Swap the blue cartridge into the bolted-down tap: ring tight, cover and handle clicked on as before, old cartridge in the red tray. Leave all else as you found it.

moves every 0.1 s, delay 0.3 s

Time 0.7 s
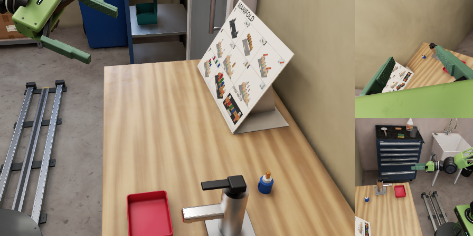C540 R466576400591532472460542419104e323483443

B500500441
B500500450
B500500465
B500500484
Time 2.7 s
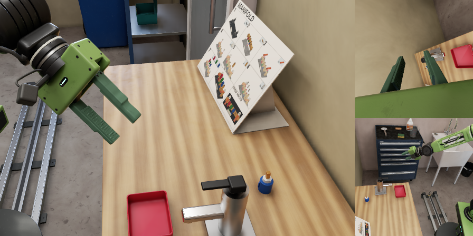C540 R484595351569563463434575506046e355488420

R535523507522515502500
R538525509524517502500
R540528512526519503500
R542531515527521504500
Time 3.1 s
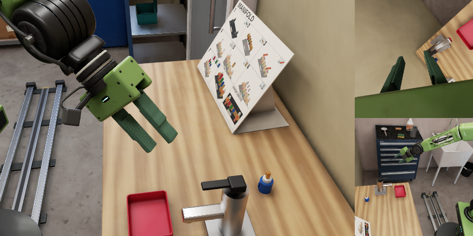C540 R498604353562573471439568540046e369493414

R542532518527522506500
R539531521526522507500
R537530522525523508500
R532528521521521508500
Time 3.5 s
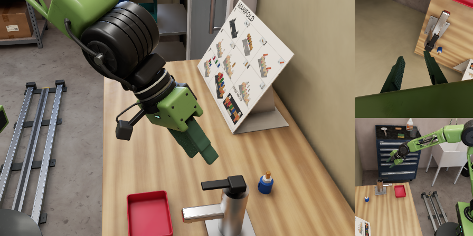C540 R515616358551585485454541579046e389502408

R524523517516516506500
R515520512510510504500
R507518505505505502500
R502518502
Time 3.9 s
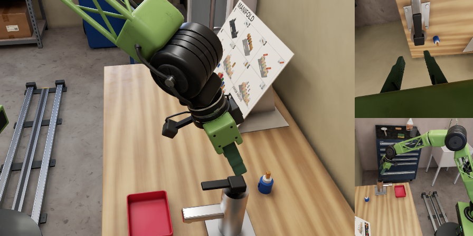C540 R530629367539592501480507598046e409515404

R499513500
R499509499
R500505499
hold
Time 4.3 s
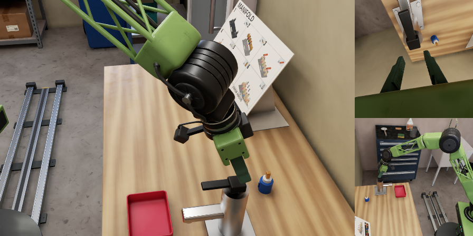C540 R533636369536593505487500599046e416520402

R500500500
hold
hold
hold
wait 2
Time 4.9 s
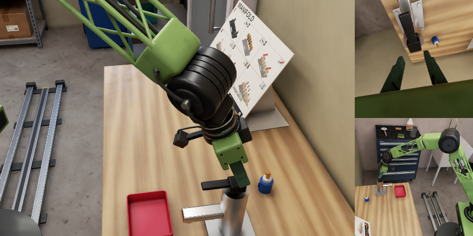C540 R533638369537593505487500599046e417521402

R500507503
R500514505500499500500
R501518504
R500516501
R500514500
R500511500
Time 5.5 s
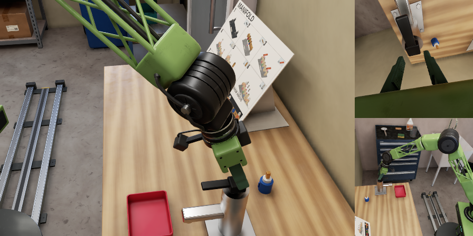C540 R533642370536593505486500599046e418522402

R500508500
R500506500
hold
hold
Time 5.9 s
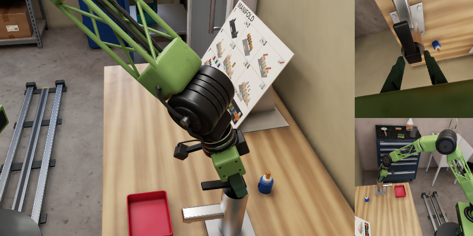C540 R533648370537593505486500599046e420524401

hold
R500500501500500500460
R500500500500500500460
R500500500500500500460
R500500500500500500466
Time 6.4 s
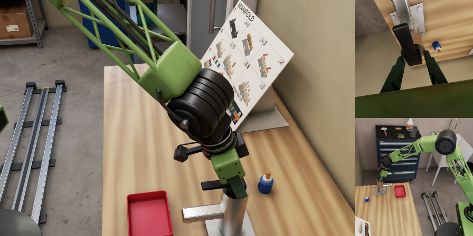C540 R533649370537593505486500599046e421525401

hold
hold
hold
R500497500
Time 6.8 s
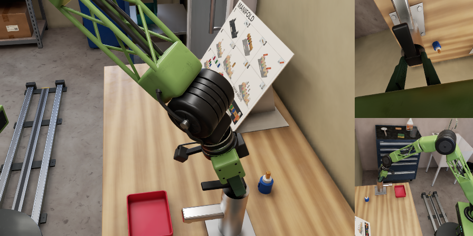C540 R533649370537593505486500599033e421525401

R500493500
R500491500
R500490500
R500487500
